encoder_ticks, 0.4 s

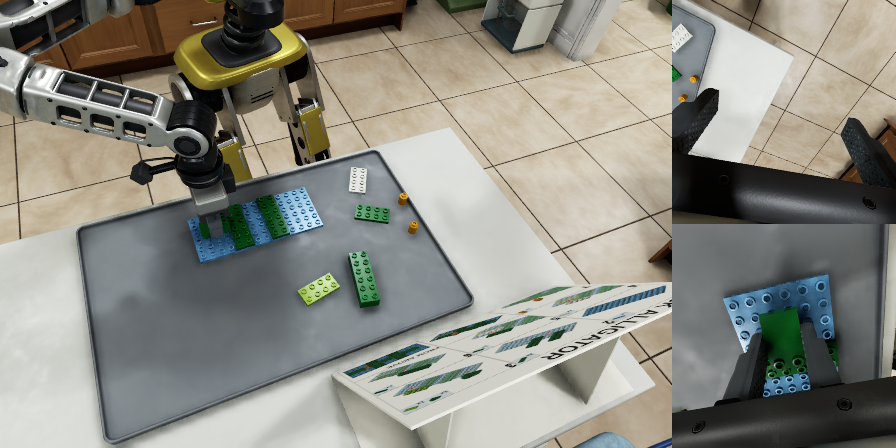R joints 95 72 -114 125 -99 74 157, 338 -288 46, 0 0 -100, -97 22 0, 30. L joints 135 58 -103 112 -58 105 -125, 348 247 330, 0 0 -100, 0 100 0, 110. Torso joints 382. Base. Camera 834 -446 711, -45 40 -80, 59 80 6
3132,2867,756,3469,916,2890,3833,30,3587,2706,871,3319,1385,3239,629,110,382,0,0,2048

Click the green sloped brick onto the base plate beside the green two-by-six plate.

3117,2864,750,3464,901,2875,3835,21,3587,2706,871,3319,1385,3239,629,110,382,0,0,2048
